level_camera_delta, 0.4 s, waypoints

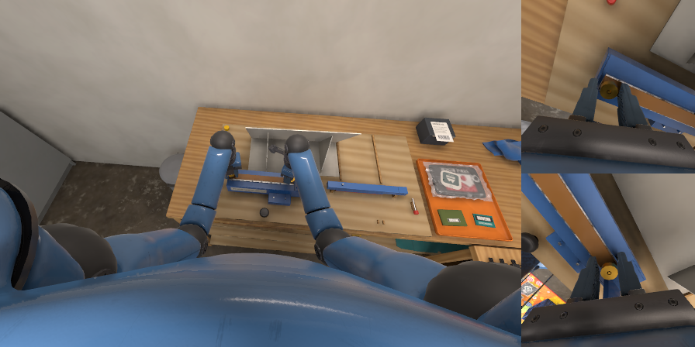R 116 802 400, 0 100 0, 44 0 90, 29. L -121 803 415, 0 100 0, 99 0 17, 32. Base. Camera 1711, 0 89 46, 100 0 0

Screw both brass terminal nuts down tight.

R500500490500403500500 L500500500 B500500500
